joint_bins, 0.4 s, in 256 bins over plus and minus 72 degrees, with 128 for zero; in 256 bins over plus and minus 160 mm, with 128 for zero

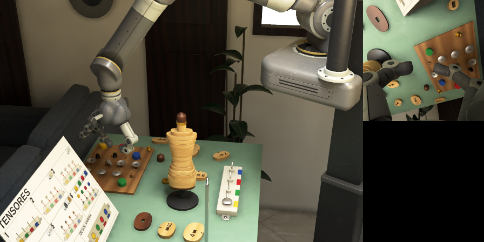R joints -51 61 -17 86 15 43 9, 528 380 176, -1 -1 -100, 100 3 -1, 36, tips 0 -31 158, 30 124 157, 0 29 160, -30 124 157. Torso joints 971. Base. Camera -520 1336 981, 56 -69 -45, -78 -63 -1

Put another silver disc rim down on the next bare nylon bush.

139 143 124 96 122 149 129 60 128 128 128 128 128 128 128 128 128 128 128 128 128 128 128 128
